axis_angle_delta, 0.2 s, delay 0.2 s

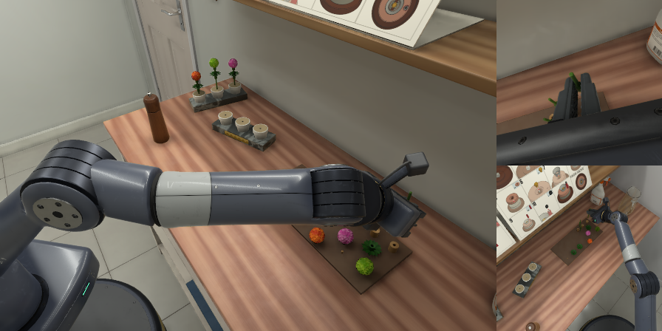R 835 219 135, 62 53 -57, 66 -75 2, 8. Base. Camera 653 -194 568, -17 73 -66, 98 19 -4

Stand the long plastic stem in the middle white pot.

position: -5.6 5.3 4.8; rotation: 0.02 0.11 0.99 5.0; gripper: 0.5
base: 0.0 0.0 0.0
